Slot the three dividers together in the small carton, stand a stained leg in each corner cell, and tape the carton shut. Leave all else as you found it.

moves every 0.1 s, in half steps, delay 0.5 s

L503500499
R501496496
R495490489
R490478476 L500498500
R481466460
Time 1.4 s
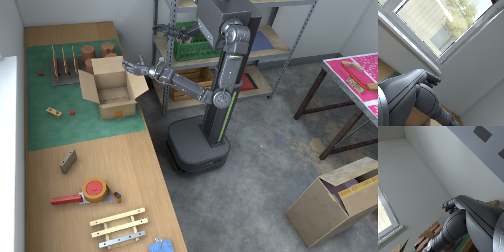C550 R484783685435499424429468562081t513490603i518589604m503590605r489590602l476588586e582745693 L457740552442499582582503558081t513510603i518411604m503411605r489410602l476412586e573760515

R469450442
R461436427
R455426413
R451420408
R453422412
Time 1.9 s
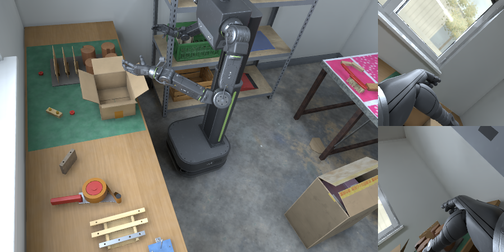C550 R483781683434499424429468562081t513490603i518589604m503590605r489590602l476588586e583745692 L457741552442499582582503558081t513510603i518411604m503411605r489410602l476412586e573760515

R459430421
R470446438
R479460456
R488476475
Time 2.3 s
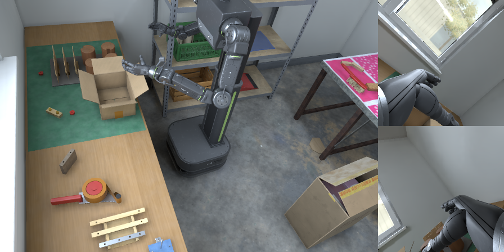C550 R475770669434499425429468562081t513490603i518589604m503590605r489590602l476588586e585746689 L457740552442499582582503558081t513510603i518411604m503411605r489410602l476412586e572760516

R495486487
hold
hold
hold
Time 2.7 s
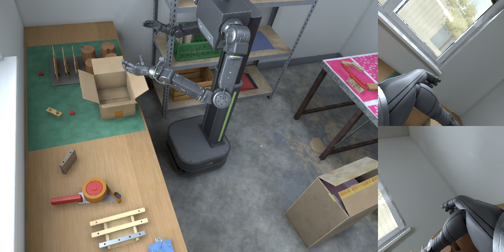C550 R470761658434499425429468562081t513490603i518589604m503590605r489590602l476588586e584749685 L457740552442499582582503558081t513510603i518411604m503411605r489410602l476412586e572760516

hold
hold
hold
hold
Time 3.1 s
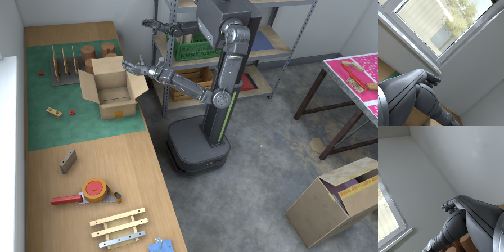C550 R469759657434499424429468562081t513490603i518589604m503590605r489590602l476588586e584750684 L457740552442499582582503558081t513510603i518411604m503411605r489410602l476412586e572760516

hold
B501500500
B507499502
B517496505
L497502498 B529494507
R491504499 B540492510
B548491512
B554490514
B558489515
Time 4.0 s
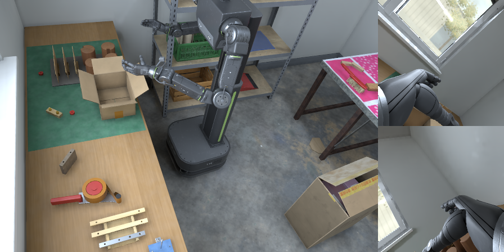C550 R468759656435499424429467562081t513490603i518589604m503590605r489590602l476588586e580750684 L457740551442499582581503558081t513510603i518411604m503411605r489410602l476412586e570760515

B560489515
B558489514
B554490514
B548491513
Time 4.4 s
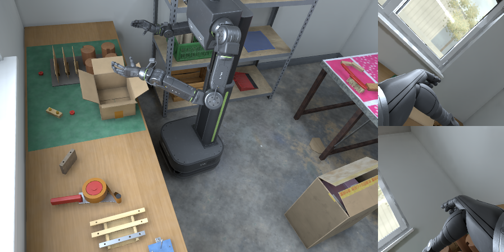C550 R444760647438499422426468559081t513490603i518589604m503590605r489590602l476588586e558750680 L437741542439499579579503561081t513510603i518411604m503411605r489410602l476412586e554759510

B541492510
B531494507
B519496505
B508499502
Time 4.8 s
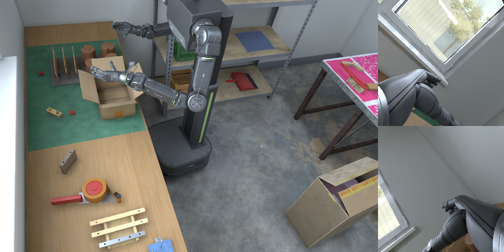C550 R417760636441499419424468556081t513490603i518589604m503590605r489590602l476588586e530750673 L415741530436499577577503564081t513510603i518411604m503411605r489410602l476412586e533759504

hold
hold
hold
hold
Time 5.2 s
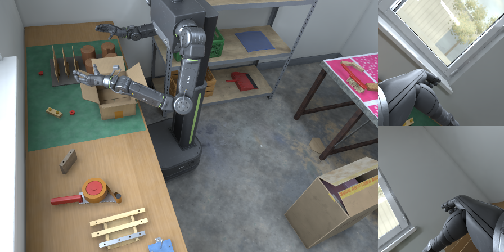C550 R402760629443499418422468554081t513490603i518589604m503590605r489590602l476588586e515749669 L402741523434499575575503566081t513510603i518411604m503411605r489410602l476412586e522760500

hold
hold
hold
hold
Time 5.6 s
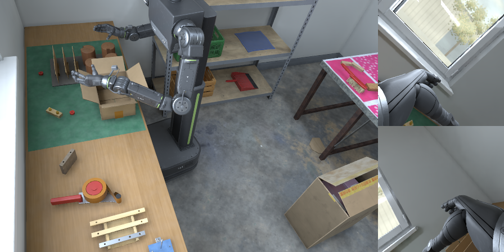C550 R404759629443499418422468554081t513490603i518589604m503590605r489590602l476588586e515750669 L404740524434499575575503566081t513510603i518411604m503411605r489410602l476412586e522760500

R495502497501500498500t500505501i500495501m500494500r500495500l500496502 L502500497498500499500
R481508492503500495500t500511501i500489501m500489500r500489500l500492504 L500504490495500497500
R461516483505498489500t500511501i500487501m500488500r500488500l500492504 L498508479490500493500
R440524474509498484500t500512500i500489500m500488500r500488500l500494503 L497514466485500490500
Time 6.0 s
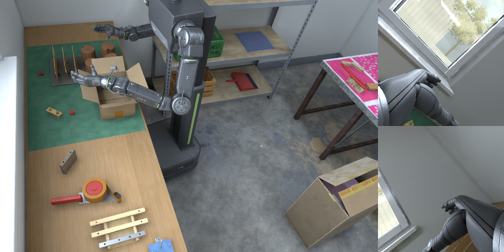C550 R403760629443499418422468554081t513490603i518589604m503590605r489590602l476588586e514750669 L403741523434499575575503566081t513510603i518411604m503411605r489410602l476412586e522759500

R417534462513498477500t500511500i500489500m500488500r500488500l501492502 L496518453480502486500
R398538454516496472500t500512500i500489500m500488500r500488500l501490502 L495522441475502483500
R385536445522494469500t500512500i500489500m500488500r500488500l500489501 L495524429470502480500
R378530441524490468500t500511500i500489500m500488500r500489500l500488500 L498524421467504477500
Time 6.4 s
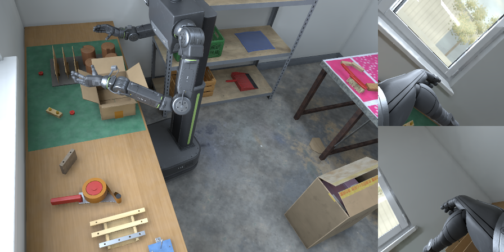C550 R401760628443501418422468554071t513497605i518580606m503582605r490582602l476582589e512751669 L403741523434501575575503566081t513510603i518411604m503411605r489410602l476412586e521759498

R379518439529486469500t500509500i500494500m500495500r500495500l500490500 L503520415467504477500
R385508441532480468500t500503500i500496500m500496500r500496500l500496500 L509514409467506477500
R391498447535478471500m500499500l500497500 L515504404467506477500
R398494454535474473500t500504499i500495499m500497499 L521496398466508479500
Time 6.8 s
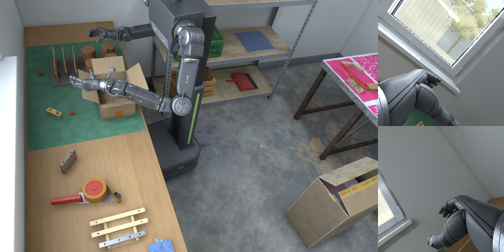C550 R388766622446512417417475550043t513511605i518566606m503567605r490567602l477571592e498758669 L402744515435514575576505565081t513510603i518411604m503411605r489410602l476412586e521751489

R402492462536474476500t500502500i500499500m500499500e315412557 L526486394466510479500
R408492471535472478500e318390550 L533478392466512482500
R410494482535470481500 L539468393470514484500
R415494493535468481500i500501500 L544458397470516487500
